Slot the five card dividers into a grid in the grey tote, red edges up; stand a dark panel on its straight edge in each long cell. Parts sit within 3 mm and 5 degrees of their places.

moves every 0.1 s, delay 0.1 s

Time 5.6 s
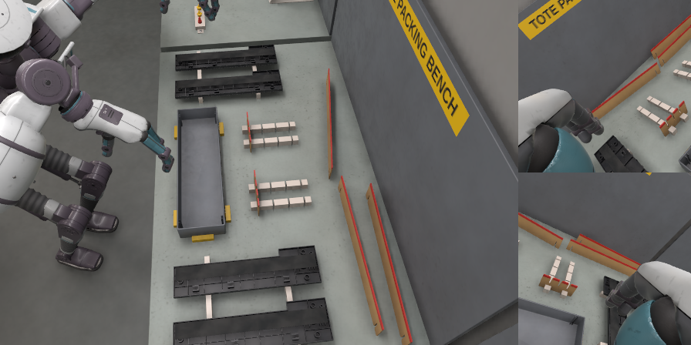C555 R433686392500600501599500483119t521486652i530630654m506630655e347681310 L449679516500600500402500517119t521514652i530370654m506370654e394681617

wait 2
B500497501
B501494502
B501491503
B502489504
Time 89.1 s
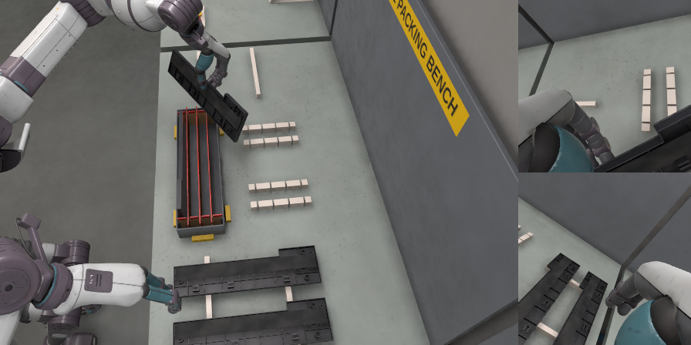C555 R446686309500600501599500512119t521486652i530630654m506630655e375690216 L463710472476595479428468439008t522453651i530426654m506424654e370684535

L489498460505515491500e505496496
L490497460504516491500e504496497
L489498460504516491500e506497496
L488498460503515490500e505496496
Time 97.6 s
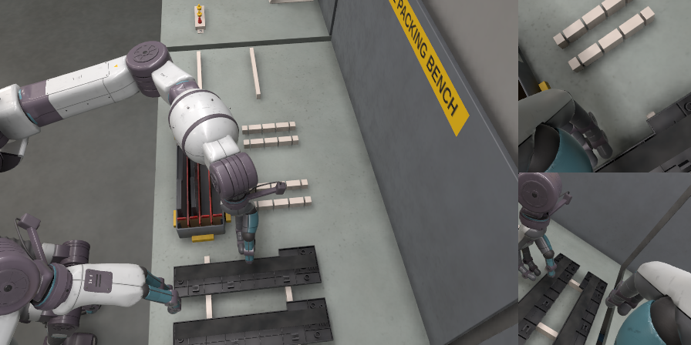C555 R445686309500600501599500512119t521486652i530630654m506630655e375690216 L495741358508573432509432427038t521471653i530413654m505413654e429691468

L499527497
L500526498
L501517494
L501506490499500500500e502500493
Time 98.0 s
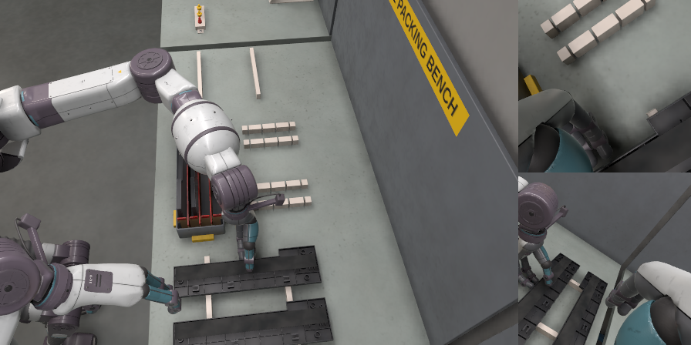C555 R446686309500600501599500512119t521486652i530630654m506630655e375690216 L495751357508573432509432427038t521471653i530413654m505413654e430697467

L500497492496500500500m500499501e500499500
L500492497493500499500t500498500i499501500m500500501
L500489502491499499500i499500500m501500500
L500486503489500498500t501492499i500504499m501502499
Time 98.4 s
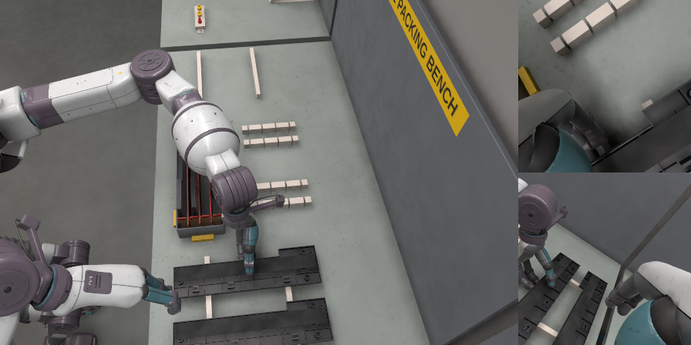C555 R445686309500600501599500512119t521486652i530630654m506630655e375691216 L496749354508568428508427432037t521470653i530413654m505413655e430698467

L500489502490500499500t501486497i500509498m500504498
L500491501491500499500t501485497i500509498m500504499
L499495500493500499500t501486496i500510498m500505499
L500498502496500500500t500493498i500505499m500502500
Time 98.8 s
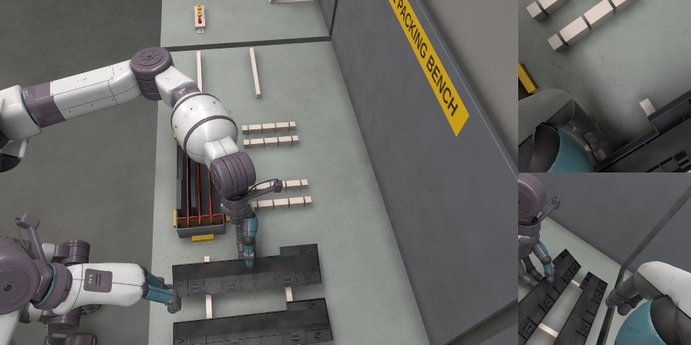C555 R445686309500600501599500512119t521486652i530630654m506630655e375691216 L496745355510558419507418443017t523456650i530421653m506417653e428701475

L500500502497500500500t500496498i500504499m500502499
Lt500495498i500505498
L499501501499500500500t501491497i500509498m500506499
L500501501499500500500t501491498
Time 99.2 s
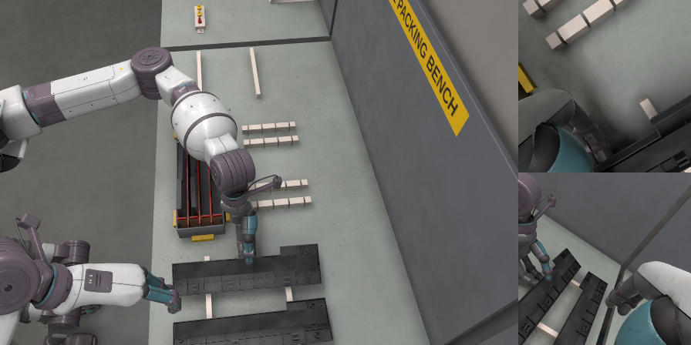C555 R445686309500600501599500512119t521486652i530630654m506630655e375691216 L496744355510555417507416446011t523452649i530423652m506419652e427703477

L500502502498500500500
Lt501490497i499510497m500504499
Lt501489496i499511497
Lm500505499
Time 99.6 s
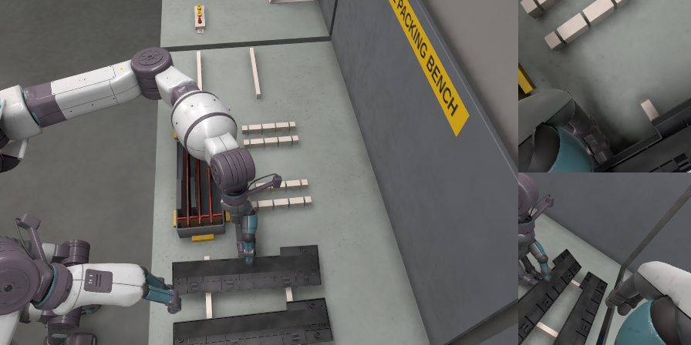C555 R445686309500600501599500512119t521486652i530630654m506630655e375691216 L495745356510553416507415447008t523452650i530424653m506422652e427705479

Lt501488496
Li500511497
Lt501487496
hold
Lt502486495i500512496m500505498
hold
L500498500500501500500
L500488500501503500500
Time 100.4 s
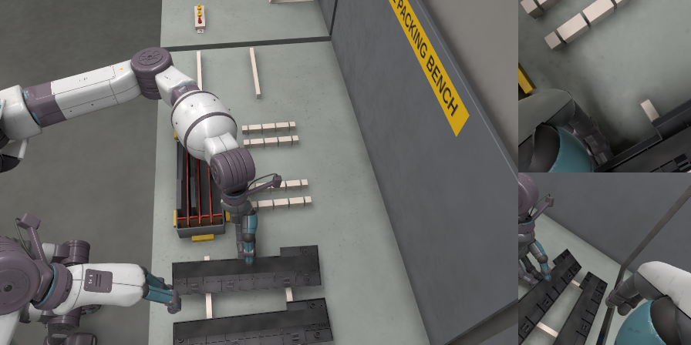C555 R445686309500600501599500512119t521486652i530630654m506630655e375690216 L496745356510553416507415447008t522452650i530424654m505423653e427704479

L501475500503505500500
L502459499506508500500e504471484
L501449500508511500500e504462479
L499446503510513500500e502460478
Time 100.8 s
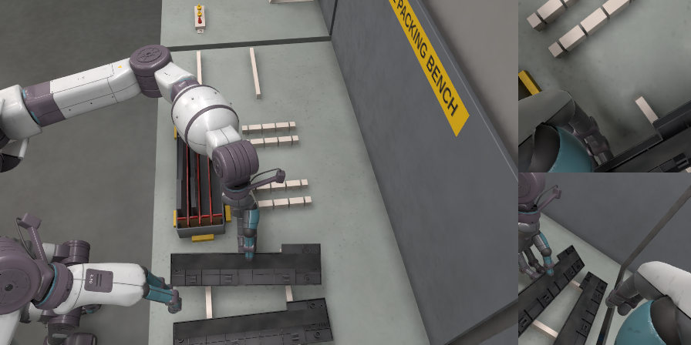C555 R446686310500600501599500512119t521486652i530630654m506630655e375691216 L496735356504557418503418443008t523452650i530425653m505423653e428698475

L498452508511514499500e501463479
L495463514511515499500
L492475519510516498500
L490485524510516497500
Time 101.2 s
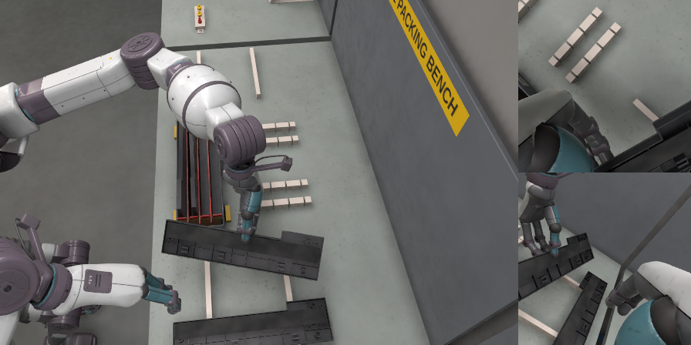C555 R445686309500600501599500512119t521486652i530630654m506630655e375690216 L494715359488568428490427432008t523452650i530425653m505423653e428683467

L489492528511516497500
L487496529511516497500
L486497528510516496500e490488517
L486497529510515495500
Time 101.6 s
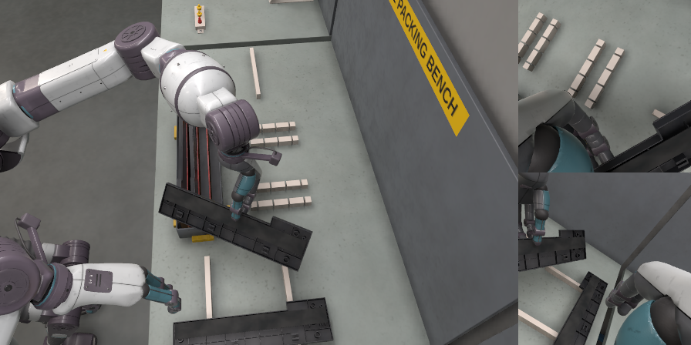C555 R445686309500600501599500512119t521486652i530630654m506630655e375690216 L489712370477578442472437427008t523452650i530425653m505423653e425678471

L486497529510515494500
L486497529509516494500
L486497528509516494500
L485497529508516494500e485492524
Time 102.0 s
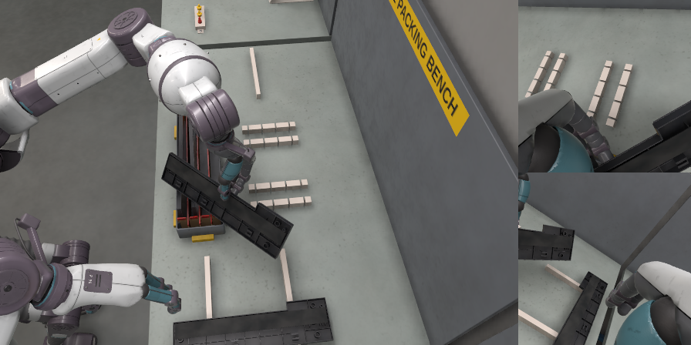C555 R445686309500600501599500512119t521486652i530630654m506630655e375690216 L482711384473588462448453429008t523452650i530425653m505423653e420674480

L485497529508516493500e483492526
L484497529507515492500e482495528
L484497529507515492500e480497530
L484497529506515492500e479500531
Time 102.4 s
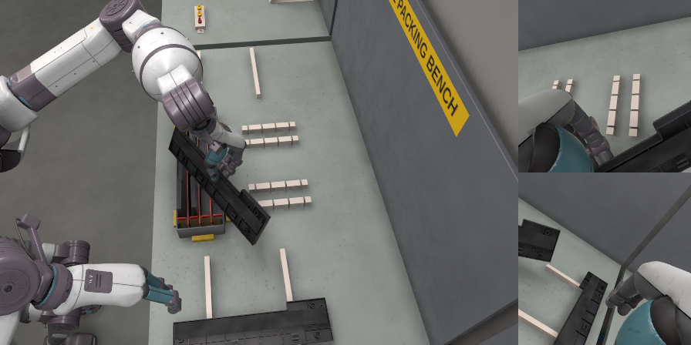C555 R445686309500600501599500512119t521486652i530630654m506630655e375690216 L476710396475594477430466437008t523452650i530425653m505423653e413671491

L484498529506515492500e477501532
L484497530505516491500e474503534
L484498530505516491500e471506537
L484498530504515490500e468508538
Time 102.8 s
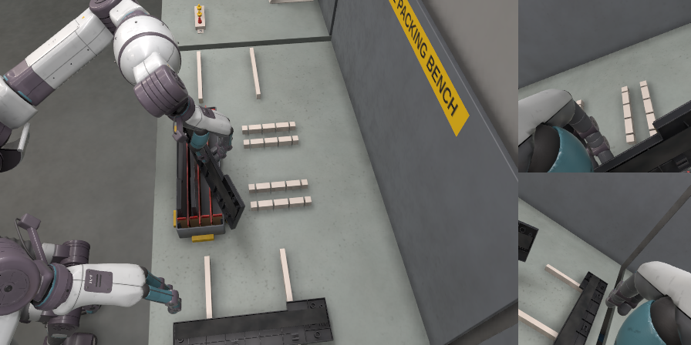C555 R446686309500600501599500512119t521486652i530630654m506630655e375690216 L469710411485599492412483455008t523452650i530425653m505423653e403671505

L483498530503515490500e465510538
L483498530502515491500
L484499529502515491500
L488505523501511493500
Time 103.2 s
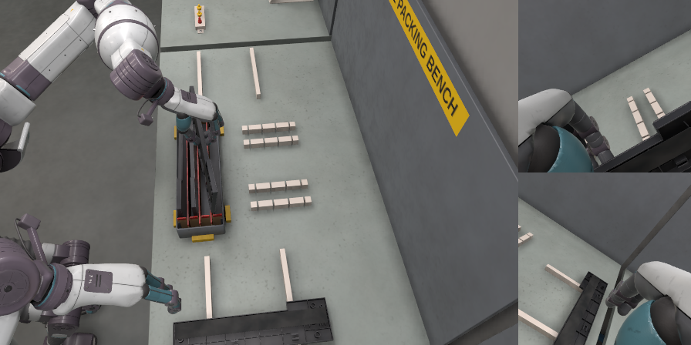C555 R445686309500600501599500512119t521486652i530630654m506630655e375690216 L463709422498600499404498473008t523452651i530425653m505423653e388676521

L492509514500507495500
L497508506500504498500
hold
hold
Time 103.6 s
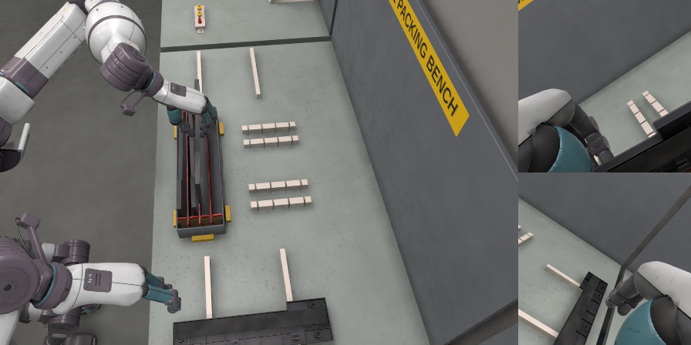C555 R445686310500600501599500512119t521486652i530630654m506630655e375690216 L459711431508600500401508488008t523452651i530425653m505424653e378682530

hold
L499506501498498498500
L499514501496498497500
L500524501497498498500e495511506
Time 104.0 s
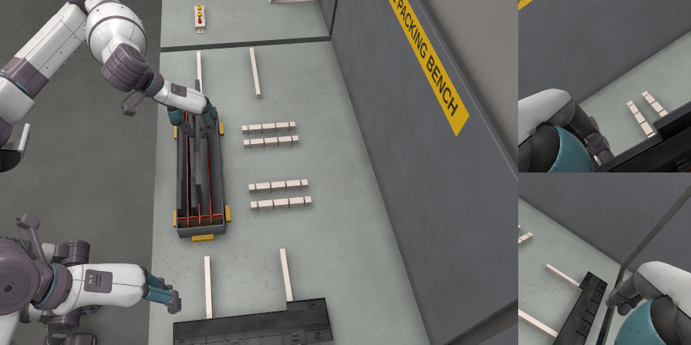C555 R445686309500600501599500512119t521486652i530630654m506630655e375690216 L459712431509600500401509487008t523452651i530425653m505424653e378683530

L500529501499499499500e497512505
L500531500e499514504
L501531500e500514503
L501528500499500502500e500510502
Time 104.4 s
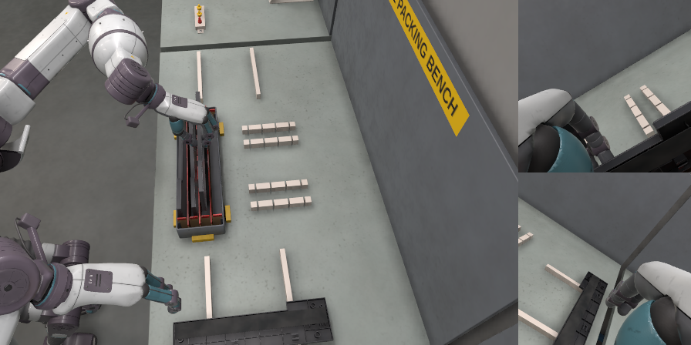C555 R445686309500600501599500512119t521486652i530630654m506630655e375690216 L459724431511599497402510485008t523452651i530425653m505424653e376688533

L502525500499500503500
L503522500500500503500
L502519500500500502500
L501515500
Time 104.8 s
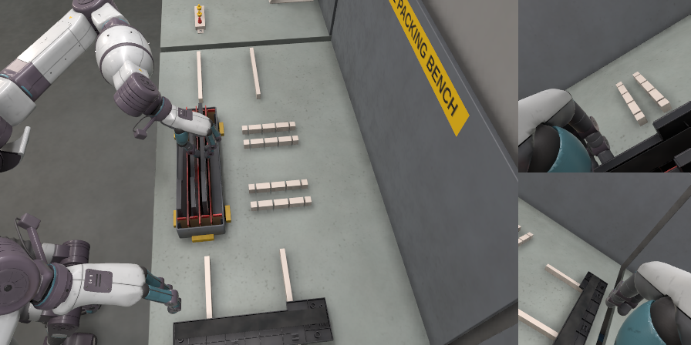C555 R445686309500600501599500512119t521486652i530630654m506630655e375690216 L460735431507600497401507485008t523452651i530425653m505424653e377693533

L500511500
L499506500
L499502500
L500501500
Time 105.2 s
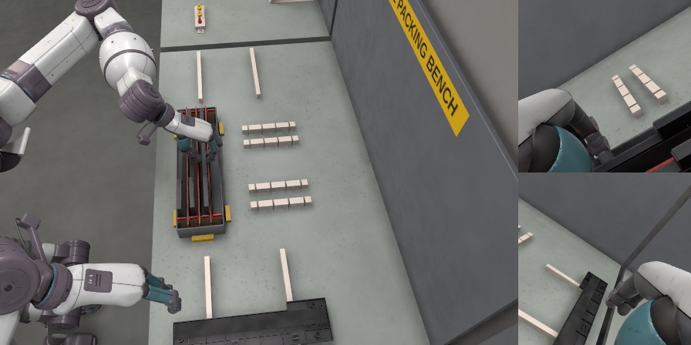C555 R445686309500600501599500512119t521486652i530630654m506630655e375690216 L460740431507600496401506485008t523452651i530425653m505424653e378695533

L500501500500500501500
hold
hold
L500500500
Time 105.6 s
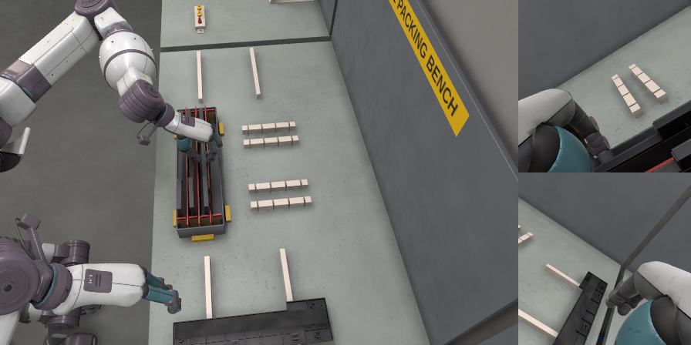C555 R445686309500600501599500512119t521486652i530630654m506630655e375690216 L460740431506600497401505485008t523452651i530425653m505424653e378695533

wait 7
Lt501486495m501505499
Lt501493498i500506498m500502500
Lt500501500i500499500m499500500
Lm500499500
Li500499500
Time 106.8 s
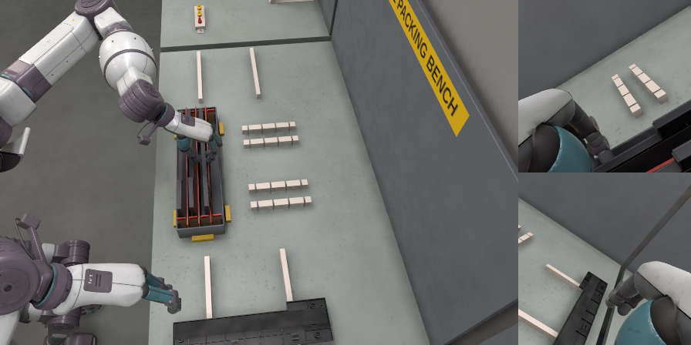C555 R445686309500600501599500512119t521486652i530630654m506630655e375690216 L460740431506600497401505485010t523453651i530423654m505423653e378695533

Lt500501500m500499500
Lm500499500
hold
L500501500m500499500
L501499500
L501496500t500502500m500499500
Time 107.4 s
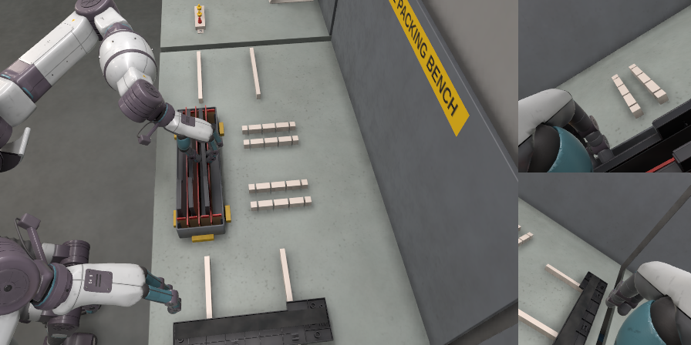C555 R445686309500600501599500512119t521486652i530630654m506630655e375690216 L460740431506600497401505485011t523454650i530422654m505422653e378695533

L501490500
L500484500m500501500
L500479500t500499500m500502500
L501477500t500504502i500499501m500501501
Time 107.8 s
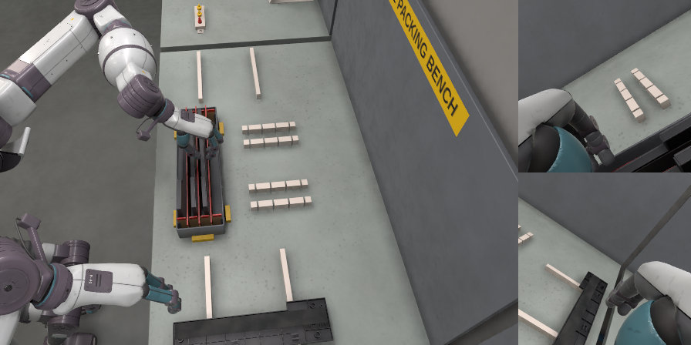C555 R445686309500600501599500512119t521486652i530630654m506630655e375690216 L460735431506600496401505485013t522455651i530423654m505422653e378694533

L501482500t499506502i500498501m500499501
Lt499507502m500498501
L500499500t499505501i500499500
Li500499500
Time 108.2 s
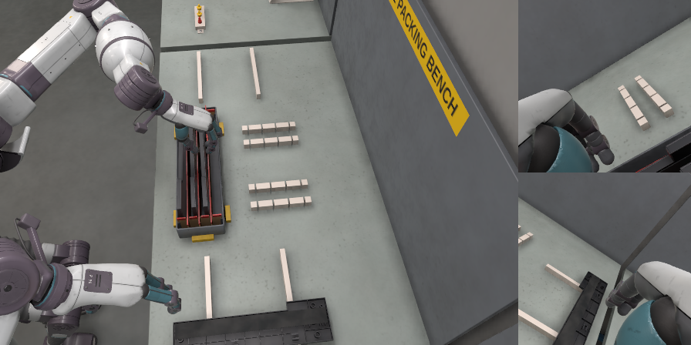C555 R445686309500600501599500512119t521486652i530630654m506630655e375690216 L461729431506600496401505485019t521461653i530421655m505421654e378691532

hold
L501494498500499500500t500504500i500496500m500496500e503493496
L503484494500498501500t500508500i500493500m500492501e507486493
L507481483499494504500i500493500
L512486470499488506500
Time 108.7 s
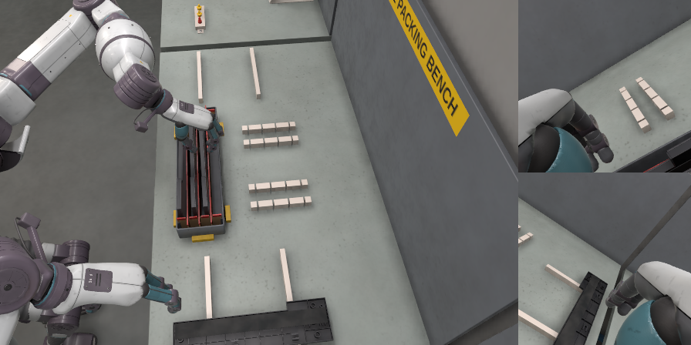C555 R445686310500600501599500512119t521486652i530630654m506630655e375690216 L461726430505600496401505484029t521466653i530417655m505417654e379688531

L515492461499485508500
L516497459499484508500e546482454
L516499460498483508500e541483454
L515499461497483508500e538489454
